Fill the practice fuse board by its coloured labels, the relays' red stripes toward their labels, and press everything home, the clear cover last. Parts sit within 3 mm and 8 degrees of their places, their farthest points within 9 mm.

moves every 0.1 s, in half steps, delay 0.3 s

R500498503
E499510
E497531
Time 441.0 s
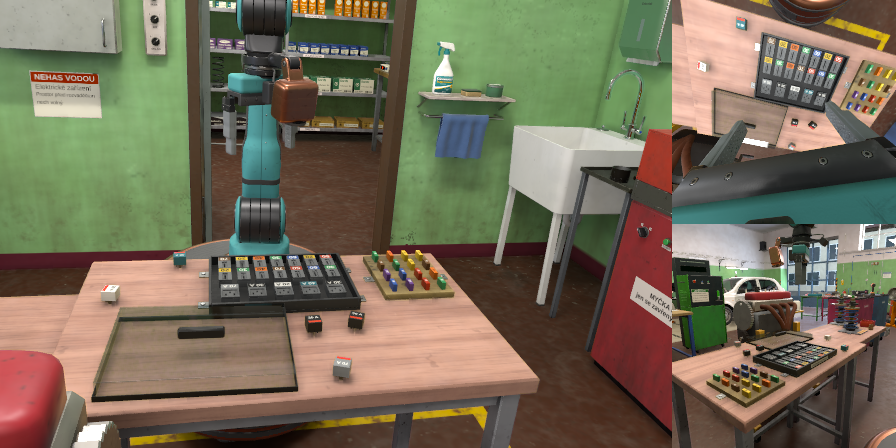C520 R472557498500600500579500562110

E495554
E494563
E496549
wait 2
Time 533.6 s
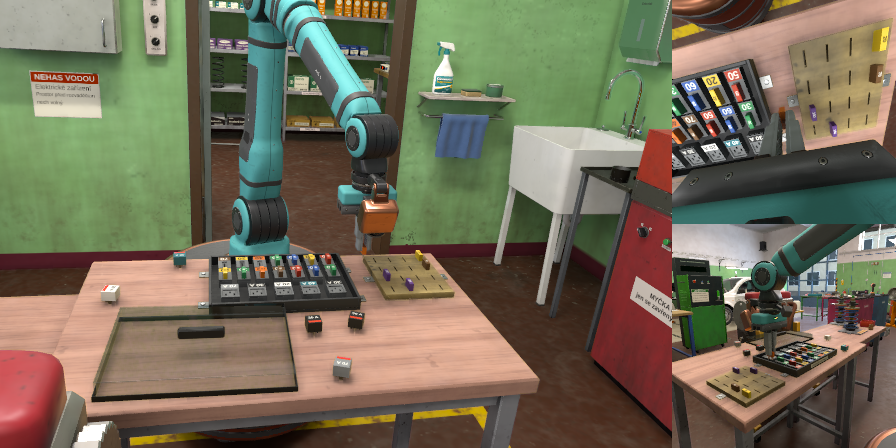C520 R517611518501600500598499520007

R347502499
R353506500
R365512499
R394522500
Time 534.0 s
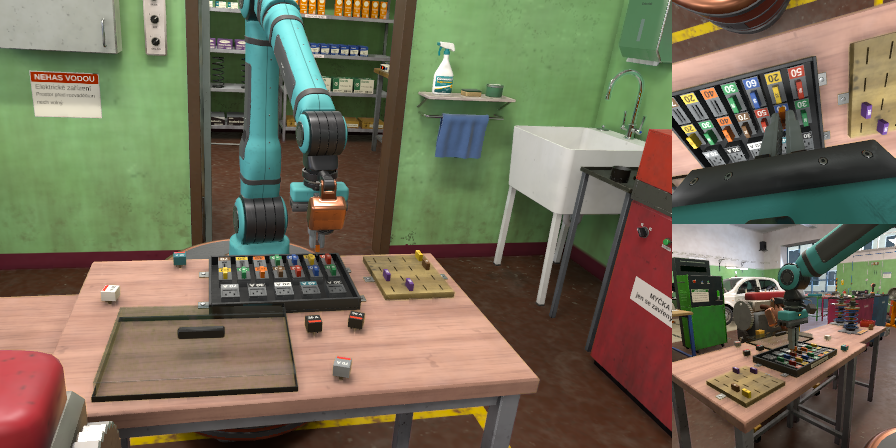C520 R493611518501600500598499520007

R433532500
R465532501
hold
hold
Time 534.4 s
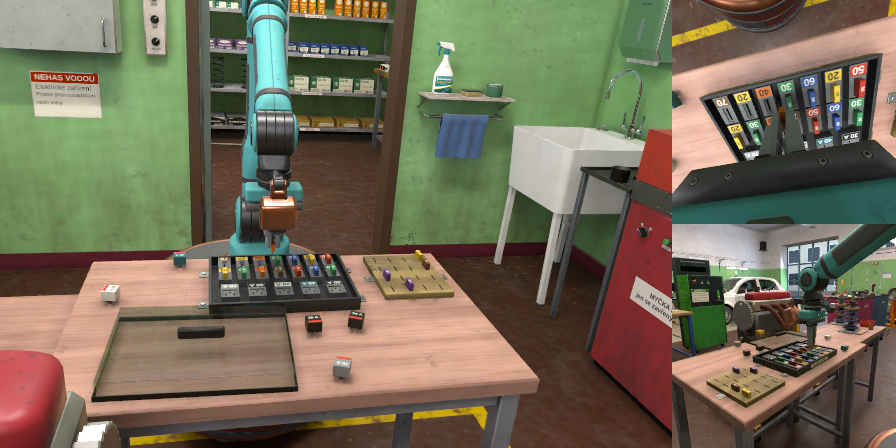C520 R473614518501600500598499520007

hold
hold
R500506502502500500500
R502514502505500503500
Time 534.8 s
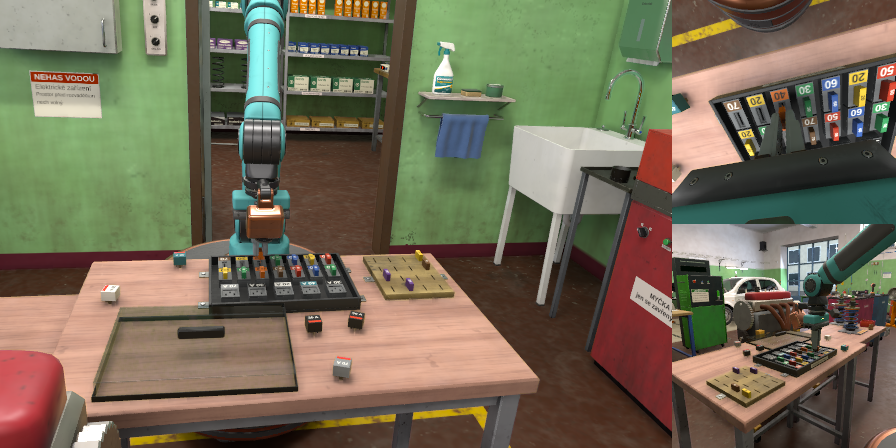C520 R470617518500600500598500520007

R502520502
R502520500
R500516498
R500516498
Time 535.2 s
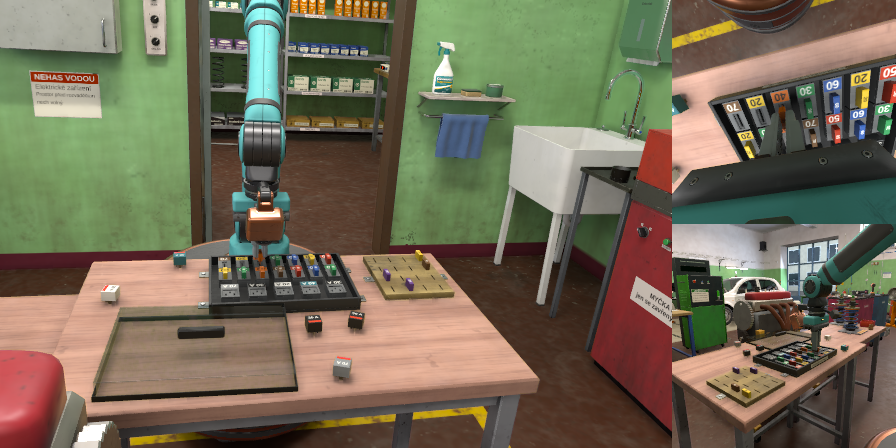C520 R470619518499600502598500520007

R500520502
R498524508
R498528508
R499530506
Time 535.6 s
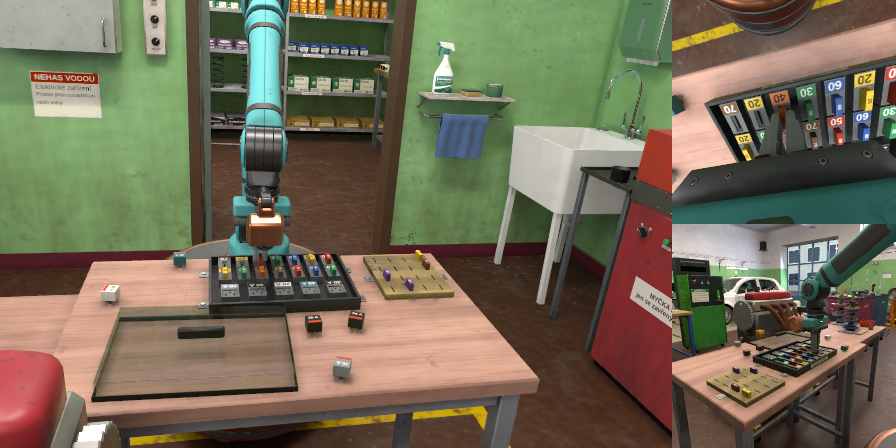C520 R470620517499600503598501521007

R499518504
R500502502
R500498502
hold
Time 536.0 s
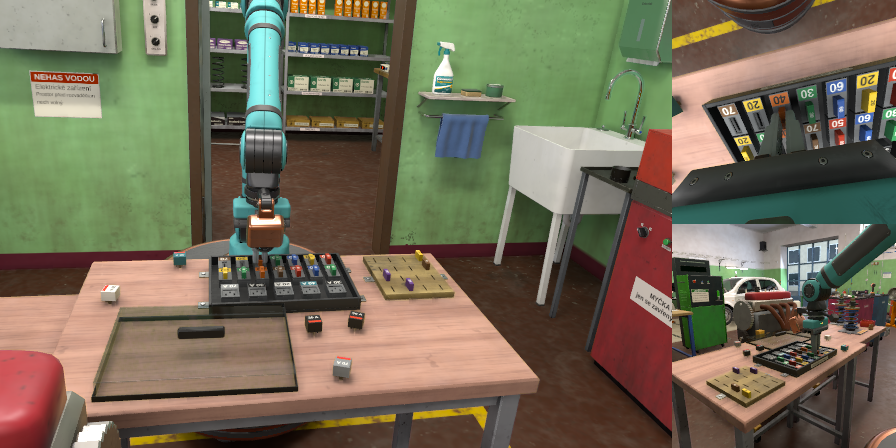C520 R470621518499600502598501521007

hold
hold
R500496502502500500515
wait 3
R502494502
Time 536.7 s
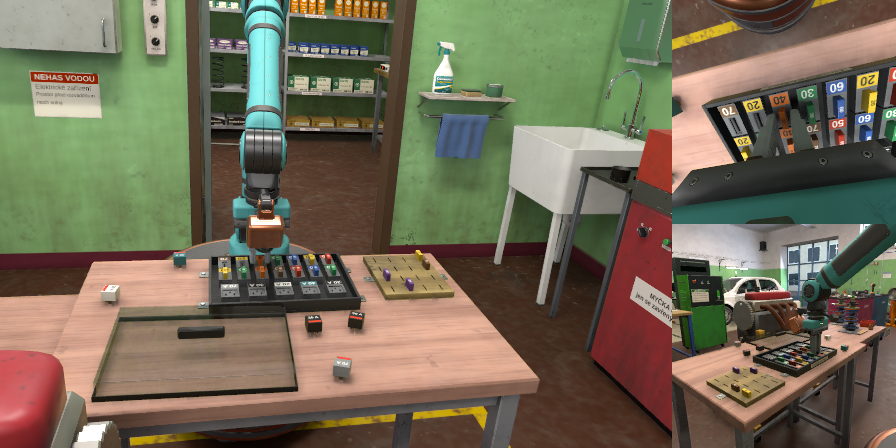C520 R470621518499600502598501521022

R504478503
R511460504
R544448513
R583450525
R617462535
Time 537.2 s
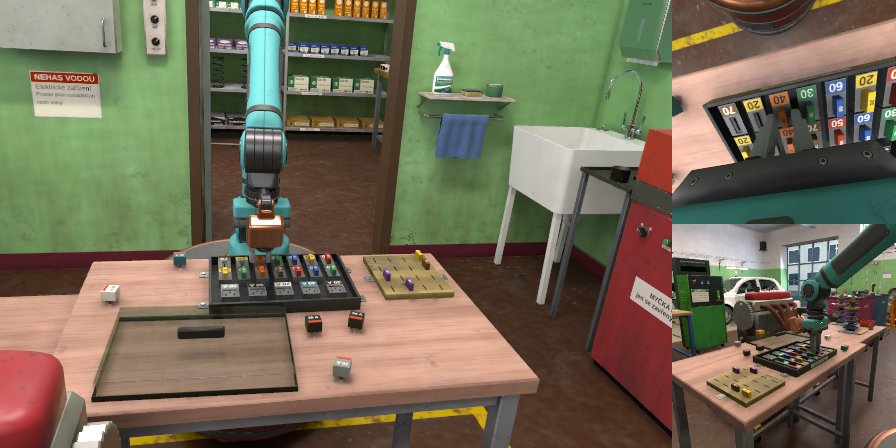C520 R471620518499600503598501521022

R637476539498500498500
R643488540
R647494541
R646498543498500498500
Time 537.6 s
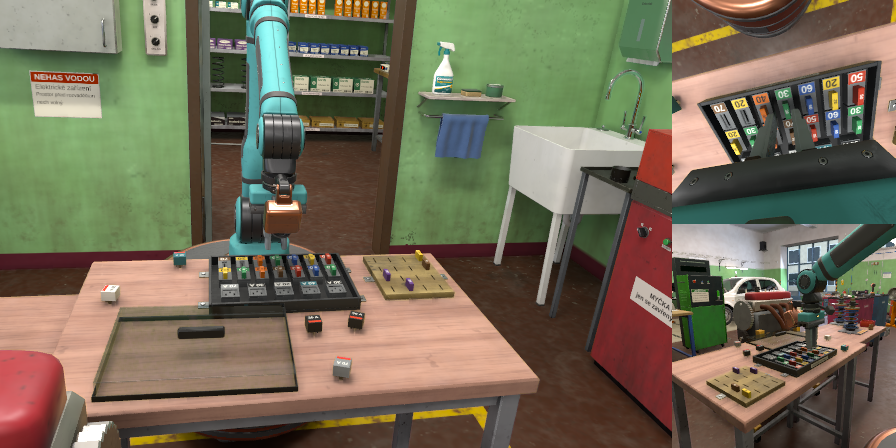C520 R483613521498600503598501521022

R648498543
R646500543
R646500543498500498500
R647500541
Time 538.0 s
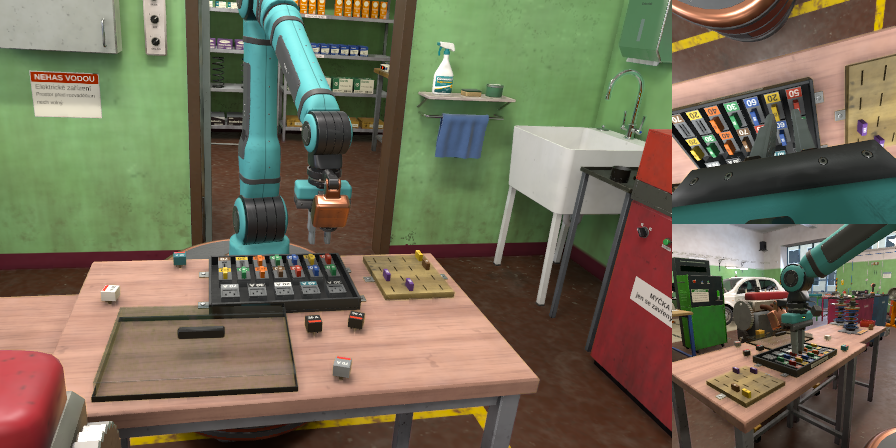C520 R506612527499600501598501521022

R649500542
R646504543
R642512542
R625532537498502498500
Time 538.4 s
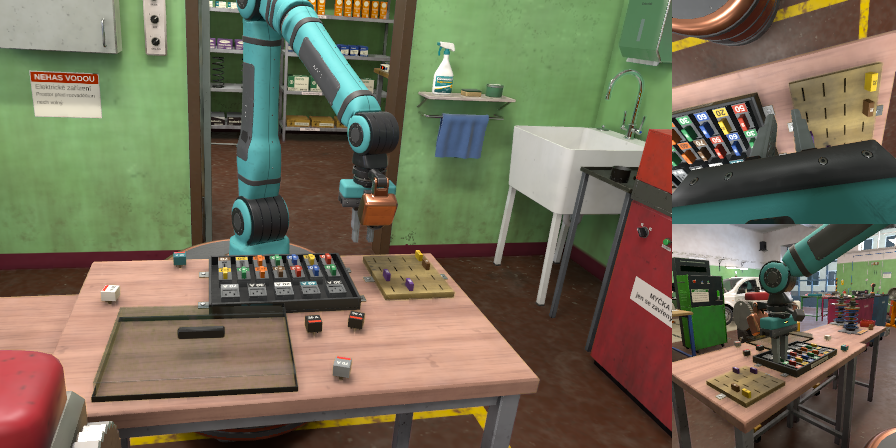C520 R529612534499600500598501521022

R600550529
R563556519
R532552511500500498500
R511534504
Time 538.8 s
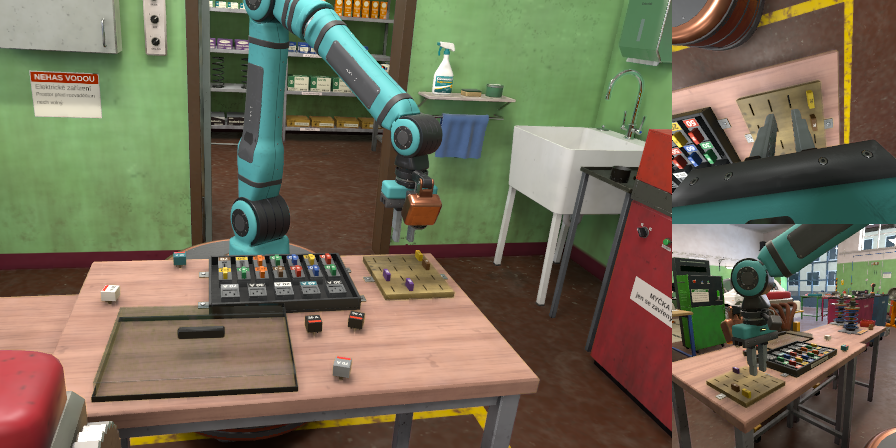C520 R551615540499600500598501520022

hold
hold
R498500500
hold
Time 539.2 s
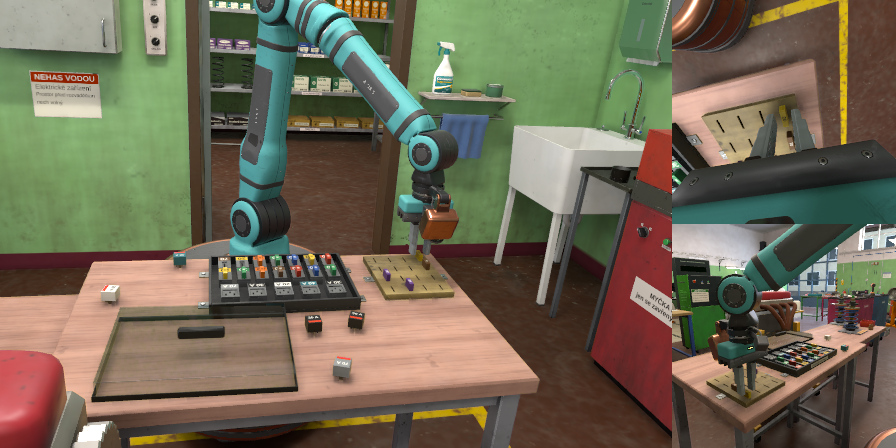C520 R557623541500600500598501520022

hold
hold
R500498502500500500478
hold
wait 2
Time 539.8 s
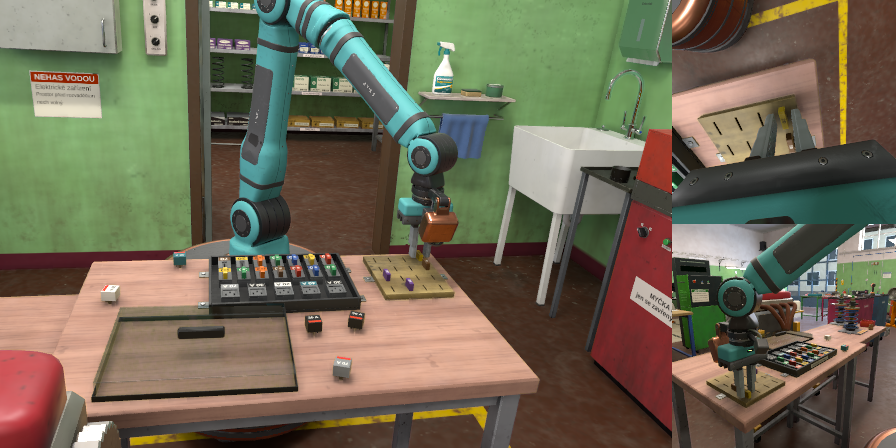C520 R557623541500600500598500520022

R498494500
R498478500
R492458498
R465440493
